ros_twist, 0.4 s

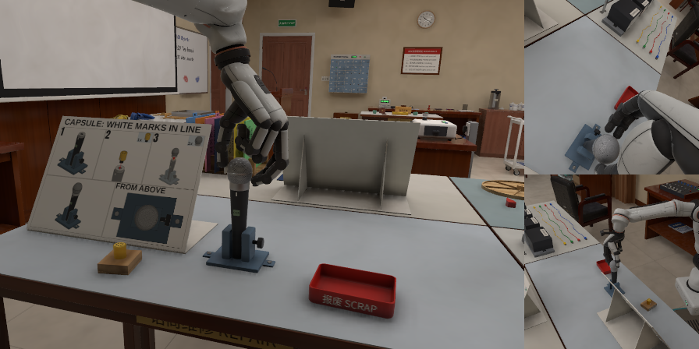R 616 -2 201, -11 32 -94, 34 -88 -34, 58, tips 21 27 176, 34 106 178, 9 106 178, -14 57 93, -30 55 84. Camera 40 -477 364, 78 58 -23, 60 -80 3

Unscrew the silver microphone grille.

twist: {linear: {x: -0.008, y: 0.003, z: 0.000}, angular: {x: -0.02, y: -0.01, z: -1.74}}
gripper: {position: 0.058}
thumb: {thumb_x: 0.000, thumb_y: 0.000, thumb_z: 0.000}
index: {index_x: 0.000, index_y: 0.000, index_z: 0.000}
middle: {middle_x: 0.000, middle_y: 0.000, middle_z: 0.000}
ring: {ring_x: 0.000, ring_y: 0.000, ring_z: 0.000}
little: {little_x: 0.000, little_y: 0.000, little_z: 0.000}
